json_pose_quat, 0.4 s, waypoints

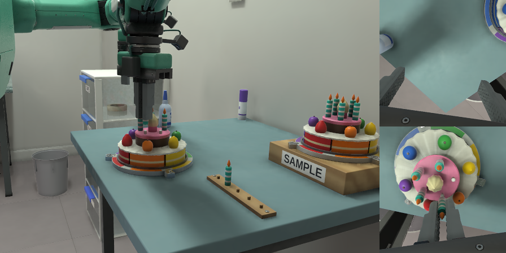R 406 -148 114, 0 0 -100, 51 -86 0, 9. L 442 82 161, 0 0 -100, -71 -70 0, 104. Camera 248 -854 260, 33 91 -23, 94 -34 3
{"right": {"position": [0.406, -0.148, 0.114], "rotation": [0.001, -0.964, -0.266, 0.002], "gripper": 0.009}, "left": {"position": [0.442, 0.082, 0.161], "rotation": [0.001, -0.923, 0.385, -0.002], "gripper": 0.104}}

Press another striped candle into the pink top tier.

{"right": {"position": [0.407, -0.148, 0.100], "rotation": [0.001, -0.960, -0.280, 0.000], "gripper": 0.000}}
